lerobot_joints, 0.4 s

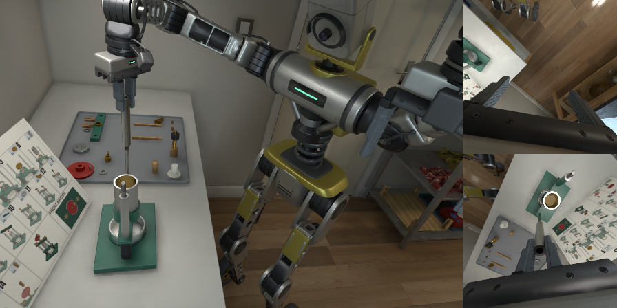R joints 113 38 -95 78 -74 102 -63, 504 -219 378, 0 0 -100, 97 24 0, 18. L joints -23 139 41 72 132 -109 17, 415 342 535, 0 0 -100, 0 100 0, 110. Torso joints 454. Base. Camera 813 385 739, -62 -53 -57, -72 67 17
{"right_j1.pos": 112.6, "right_j2.pos": 37.7, "right_j3.pos": -95.2, "right_j4.pos": 77.9, "right_j5.pos": -74.4, "right_j6.pos": 102.2, "right_j7.pos": -63.0, "right_grip.pos": 17, "left_j1.pos": -22.6, "left_j2.pos": 139.4, "left_j3.pos": 41.5, "left_j4.pos": 71.8, "left_j5.pos": 131.9, "left_j6.pos": -108.8, "left_j7.pos": 17.0, "left_grip.pos": 100, "t1.pos": 453.5, "forward.pos": 0.0, "left.pos": 0.0, "turn_left.pos": 0.0}

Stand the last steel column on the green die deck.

{"right_j1.pos": 111.3, "right_j2.pos": 38.3, "right_j3.pos": -95.4, "right_j4.pos": 79.2, "right_j5.pos": -75.1, "right_j6.pos": 100.9, "right_j7.pos": -62.6, "right_grip.pos": 9, "left_j1.pos": -22.6, "left_j2.pos": 139.4, "left_j3.pos": 41.5, "left_j4.pos": 71.8, "left_j5.pos": 131.9, "left_j6.pos": -108.8, "left_j7.pos": 17.0, "left_grip.pos": 100, "t1.pos": 453.5, "forward.pos": 0.2, "left.pos": 0.0, "turn_left.pos": 0.0}
